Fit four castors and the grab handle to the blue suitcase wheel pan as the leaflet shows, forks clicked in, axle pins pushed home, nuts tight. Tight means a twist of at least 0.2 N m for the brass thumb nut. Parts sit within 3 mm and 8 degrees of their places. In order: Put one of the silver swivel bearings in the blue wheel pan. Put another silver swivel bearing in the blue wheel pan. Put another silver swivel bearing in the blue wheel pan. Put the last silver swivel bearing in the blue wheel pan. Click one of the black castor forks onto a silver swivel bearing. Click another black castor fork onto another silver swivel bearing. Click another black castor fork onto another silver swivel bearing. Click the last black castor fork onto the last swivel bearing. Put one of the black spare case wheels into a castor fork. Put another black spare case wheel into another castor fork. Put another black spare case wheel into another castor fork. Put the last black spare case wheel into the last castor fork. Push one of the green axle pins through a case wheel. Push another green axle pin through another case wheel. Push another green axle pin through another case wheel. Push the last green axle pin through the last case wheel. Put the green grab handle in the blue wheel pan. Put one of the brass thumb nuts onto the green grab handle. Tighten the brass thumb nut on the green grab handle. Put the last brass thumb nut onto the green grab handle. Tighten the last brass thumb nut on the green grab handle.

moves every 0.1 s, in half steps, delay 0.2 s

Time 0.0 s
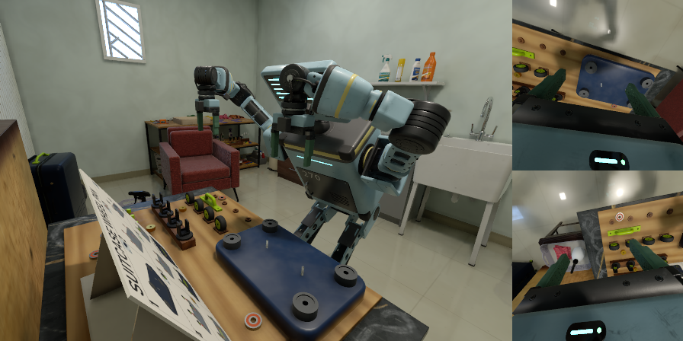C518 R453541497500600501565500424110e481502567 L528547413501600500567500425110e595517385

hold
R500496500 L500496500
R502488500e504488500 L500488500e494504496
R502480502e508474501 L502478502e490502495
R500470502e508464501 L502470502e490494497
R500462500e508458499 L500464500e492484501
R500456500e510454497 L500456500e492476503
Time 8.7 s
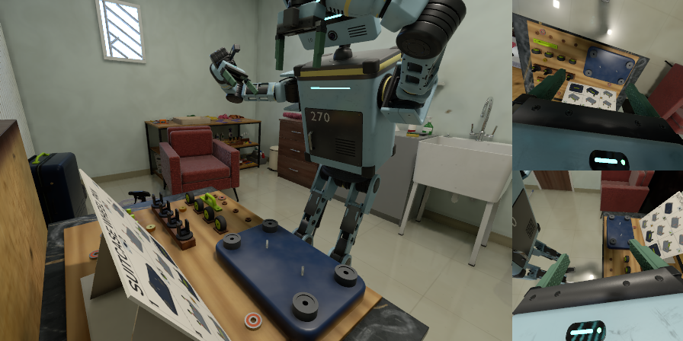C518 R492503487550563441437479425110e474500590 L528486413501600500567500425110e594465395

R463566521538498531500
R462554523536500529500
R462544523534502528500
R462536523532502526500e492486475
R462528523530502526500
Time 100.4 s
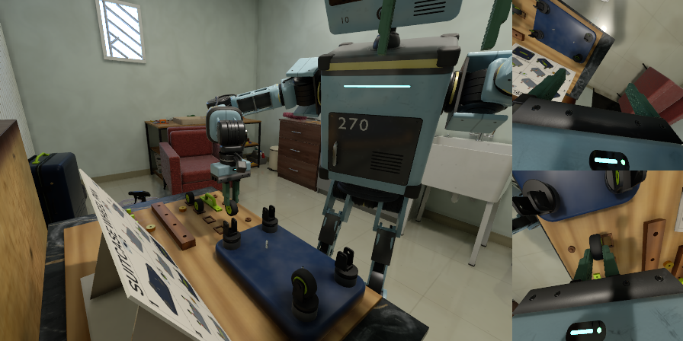C518 R491581412500600500421500438019e469519486 L563486342501600500583500444110e632464340

R589472427e518510398
R589472427
R589472425
R587474425
R589474427
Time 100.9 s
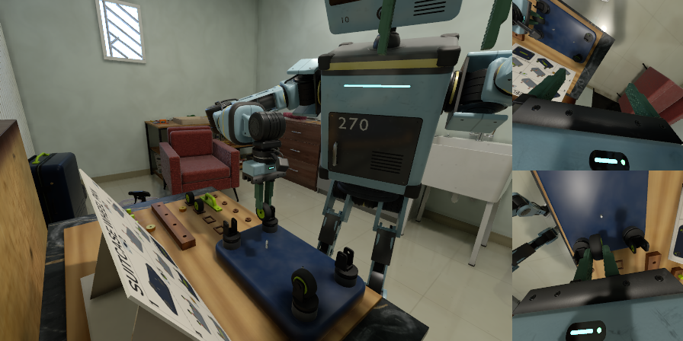C518 R515573392500600501421500438019e475522458 L563486342501600500583500444110e632464340

R589476427
R589478425
R589480425
R587484427
R583492432
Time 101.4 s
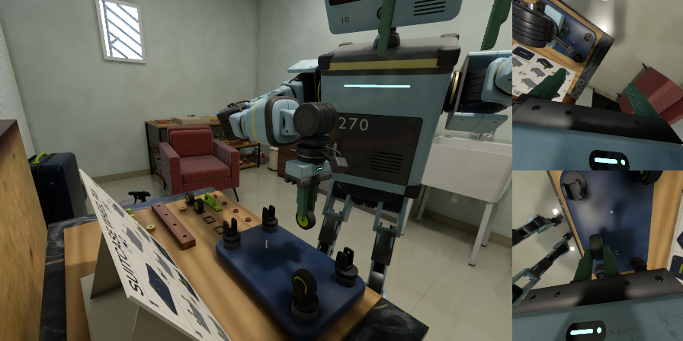C518 R539567372499600501421500438019e491521432 L563486342501600500583500444110e632464340

R564504447
R541514465
R519518483
R504516496
R498510500
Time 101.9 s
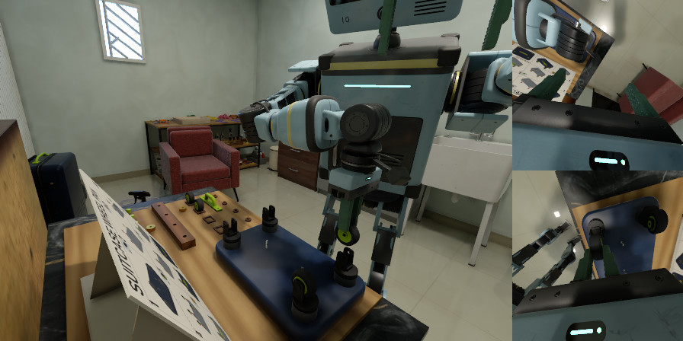C518 R554568360499600500421500438019e505521419 L563486342501600500583500444110e632464340

hold
hold
R500506502
R500510502
R500514502
R500516500
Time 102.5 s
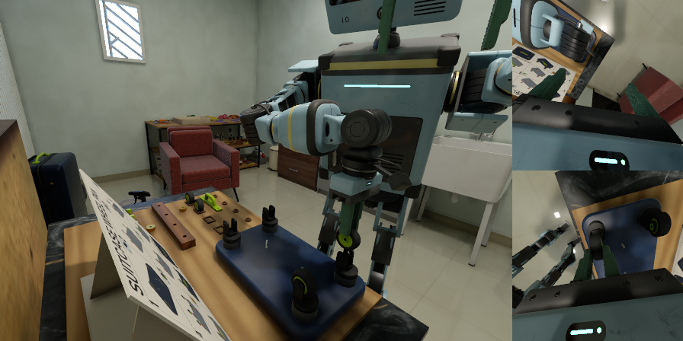C518 R554571360499600500421499438019e505522420 L563486342501600500583500444110e632464340

R500522500
R500526500
R500528500
R500528500
R500522500
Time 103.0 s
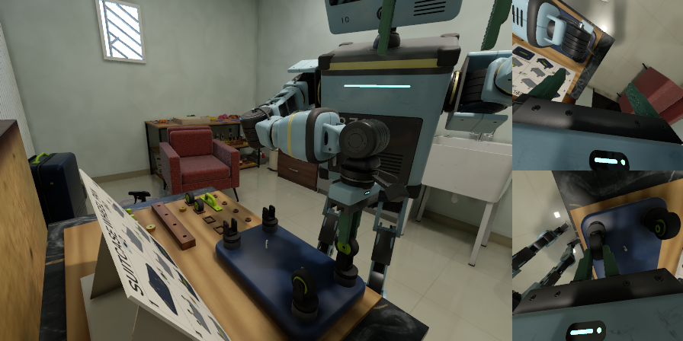C518 R554577360499600500421500438019e506525421 L563486342501600500583500444110e632464340

R500514500
R500506500
hold
hold
R500500500500500500515
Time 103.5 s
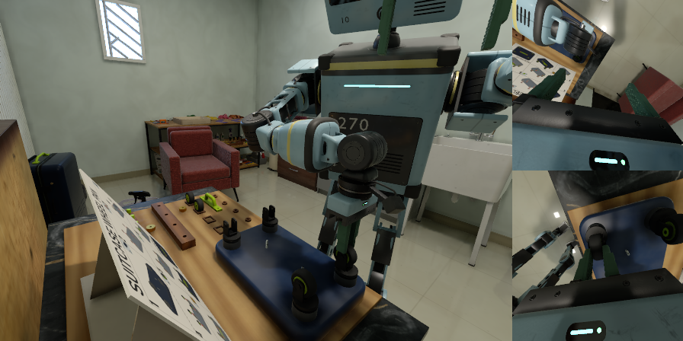C518 R554580360499600500421499438019e506526421 L563486342501600500583500444110e632464340

hold
hold
hold
R500498500
R498484502
R492470507
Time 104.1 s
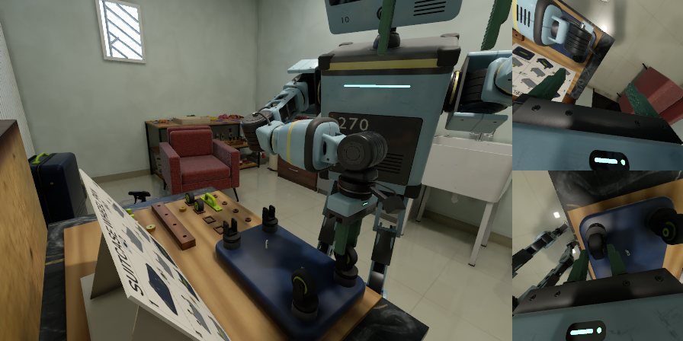C518 R554580360499600500421499438034e506526421 L563486342501600500583500444110e632464340

R470472526
R447482548
R425490566
R411498577
R406502583
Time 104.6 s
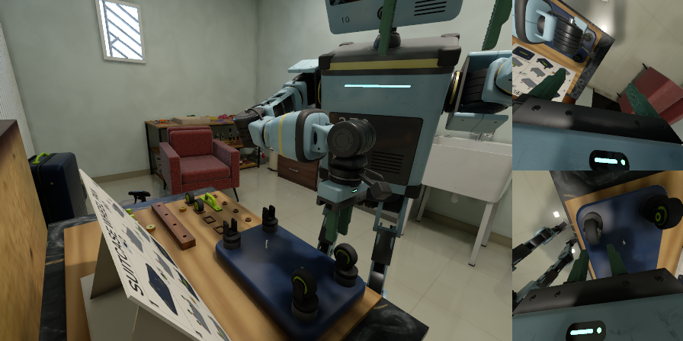C518 R543574369499600500421499438034e494524430 L563486342500600500583500444110e632464340

R406504583
R408506583
R408506583
R408506581
R408508581
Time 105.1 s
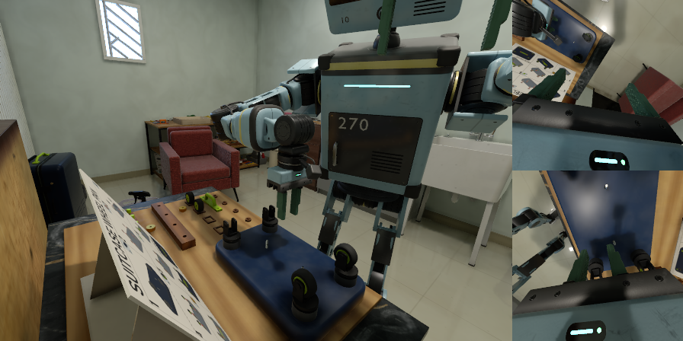C518 R520575390500600500421500438034e475523457 L563486342500600500583500444110e632464340

R408508581
R408508583
R406510583500502500500
R406512583
R408512581
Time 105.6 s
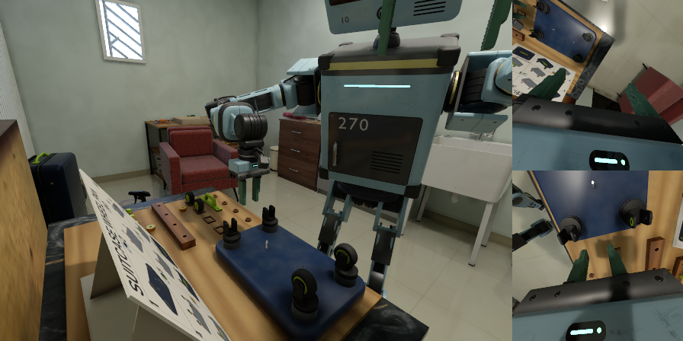C518 R495577412500600500421500438034e468517488 L563486342500600500583500444110e632464340

R408512581
R408514581
R408518581
R410524579
R417530574
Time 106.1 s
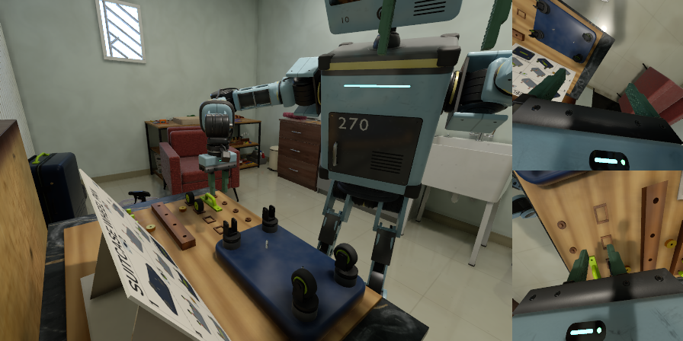C518 R470581435501600500421500439034e471508512 L563486342500600500583500444110e632464340

R438534557
R461534535
R483528515
R496518502
R500510498
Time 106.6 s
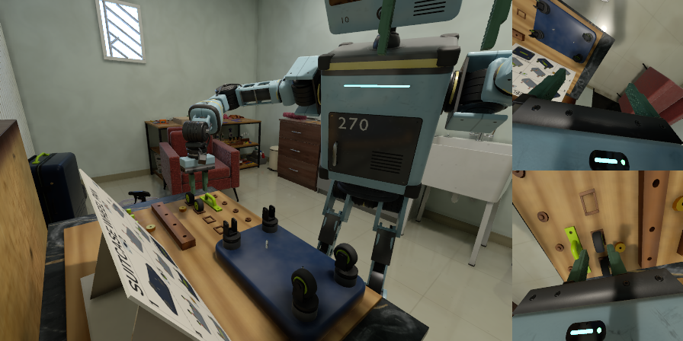C518 R453590450501600500421501439034e473506519 L563486342501600500583500444110e632464340

hold
hold
hold
R500512500
R500526500
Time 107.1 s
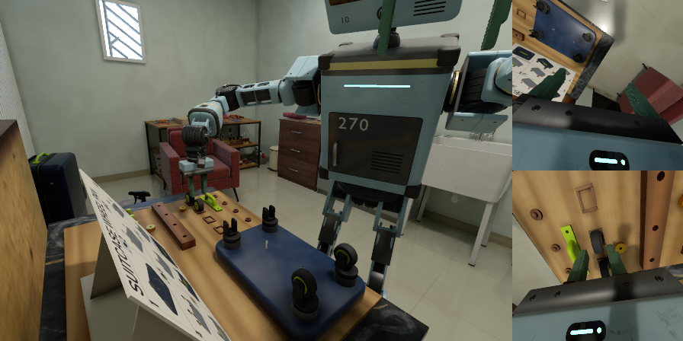C518 R452592450500600500421500439034e473506518 L563486342501600500583500444110e632464340

R500530500500498500500
R500526500
R500518500
R502508500
hold
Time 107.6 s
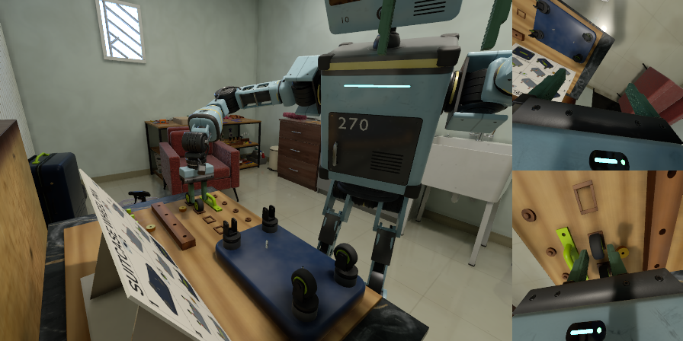C518 R452598450500600500421500438034e472509517 L563486342501600500583500444110e632464340

R500502500
R500502500500500500478
R500500500
hold
hold
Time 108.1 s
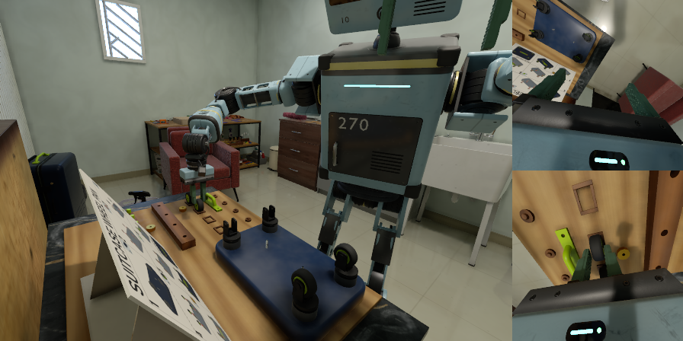C518 R453598450500600500421500438019e472509517 L563486342501600500583500444110e632464340

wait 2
R504478494500500500490
R511456483
R527440456e493490484
R543432427e485496461
R551432408e482508441
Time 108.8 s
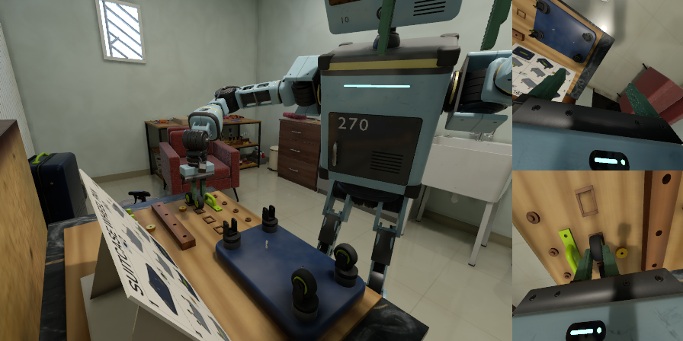C518 R454592447500600500421500438019e472507516 L563486342501600500583500444110e632464340

R557440401e483520429
R559444397
R561450397
R562454395
R562460393
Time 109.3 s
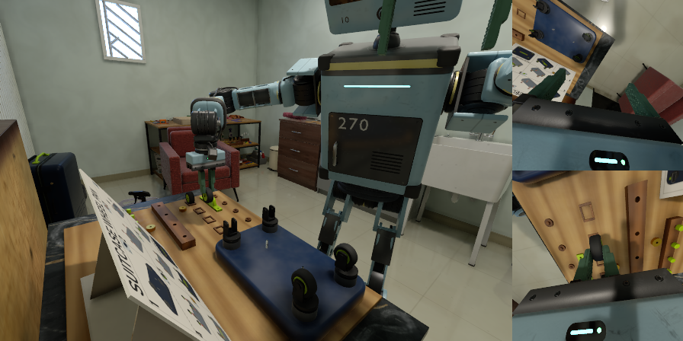C518 R469575422500600500421500438019e468511496 L563486342501600500583500444110e632464340

R560468395
R559476399
R546494422
R530512450
R512520477
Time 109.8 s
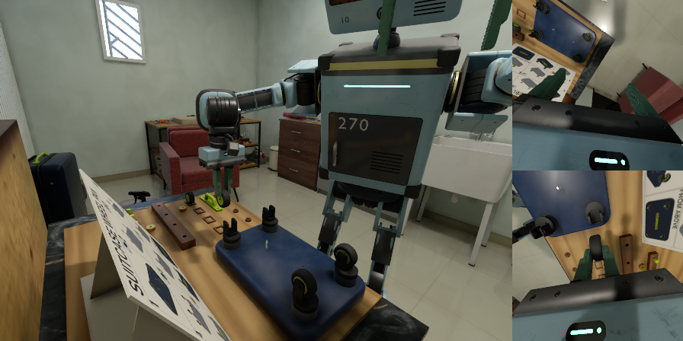C518 R486566392500600501421500438019e470515468 L563486342501600500583500444110e632464340

R504518494
hold
hold
hold
R500506500500498500500
